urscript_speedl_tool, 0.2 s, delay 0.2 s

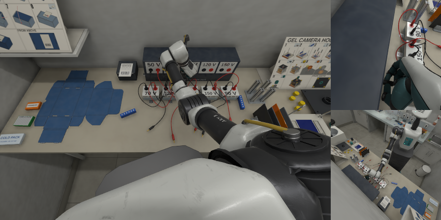R 124 620 616, -21 90 37, 93 30 -21, 0, tips 13 37 105, 19 56 108, 7 46 63, -10 44 55, -22 42 51. Base. Head -20 60. Camera 714, 0 87 50, 100 0 0

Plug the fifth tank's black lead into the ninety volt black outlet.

speedl(in_tool([-0.002, -0.002, -0.001, -0.13, -0.01, 0.32]), a=5)
rq_move(255)
set_thumb([0.000, 0.000, 0.000])
set_index([0.000, 0.000, 0.000])
set_middle([0.000, 0.000, 0.000])
set_ring([0.000, 0.000, 0.000])
set_little([0.000, 0.000, 0.000])
set_base([0.000, 0.000, 0.00])
set_head([0.00, 0.00])
